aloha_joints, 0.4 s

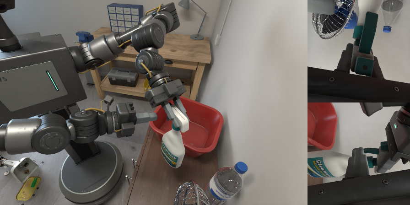R joints 106 -12 -111 83 5 -11 -158, 500 340 389, 18 96 -21, 4 21 98, 0. L joints -37 118 53 127 -55 -27 148, 584 386 424, 87 0 -50, 0 100 0, 24. Torso joints 756. Camera 776 166 767, -61 39 -69, 53 85 1
[-0.643, 2.065, 0.927, 2.216, -0.962, -0.473, 2.579, 0.22, 1.844, -0.202, -1.937, 1.447, 0.096, -0.187, -2.766, 0.00, 0.756]

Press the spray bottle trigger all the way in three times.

[-0.526, 1.871, 0.909, 2.249, -1.021, -0.401, 2.437, 0.00, 1.855, -0.179, -1.936, 1.488, 0.095, -0.203, -2.768, 0.14, 0.757]
